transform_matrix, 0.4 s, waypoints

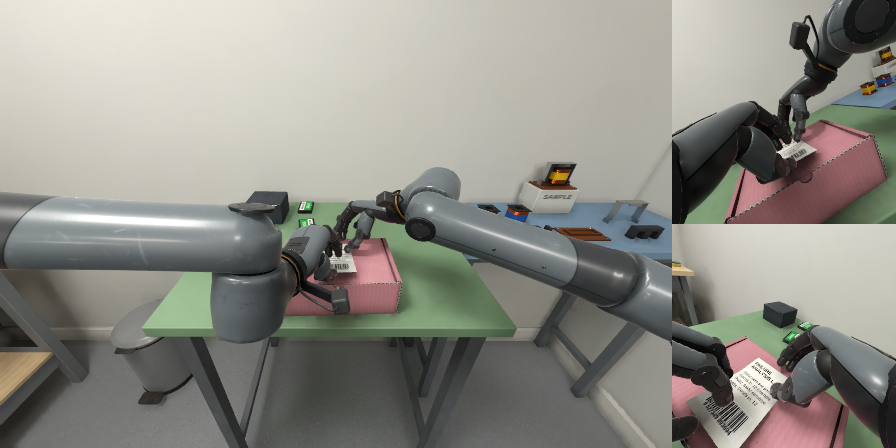R 603 -17 104, -6 48 -88, 91 38 15, 28, tips 17 26 124, 26 69 125, 6 71 126, -13 40 67. L 507 10 121, 50 -31 -81, -84 6 -54, 21, tips 17 -28 123, 25 -66 124, 6 -66 124, -13 -41 66. Base. Head 0 30. Camera 138 1 413, 87 1 -50, 1 -100 0
right matrix: -0.408 0.911 -0.058 0.603 0.790 0.384 0.478 -0.017 0.458 0.149 -0.877 0.104; gripper: 0.028; thumb: 0.017 0.026 0.124; index: 0.026 0.069 0.125; middle: 0.006 0.071 0.126; ring: -0.013 0.040 0.067
left matrix: -0.217 -0.838 0.501 0.507 -0.947 0.057 -0.315 0.010 0.235 -0.543 -0.806 0.121; gripper: 0.021; thumb: 0.017 -0.028 0.123; index: 0.025 -0.066 0.124; middle: 0.006 -0.066 0.124; ring: -0.013 -0.041 0.066
base: 0.000 0.000 0.000
head: 0.007 0.520

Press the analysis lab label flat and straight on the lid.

right matrix: -0.399 0.915 -0.058 0.605 0.796 0.377 0.474 -0.019 0.455 0.143 -0.879 0.093; gripper: 0.037; thumb: 0.010 0.017 0.124; index: 0.025 0.069 0.125; middle: 0.006 0.073 0.126
left matrix: -0.217 -0.839 0.498 0.499 -0.947 0.058 -0.315 0.008 0.235 -0.540 -0.808 0.119; gripper: 0.022; thumb: 0.017 -0.027 0.123
head: -0.002 0.529
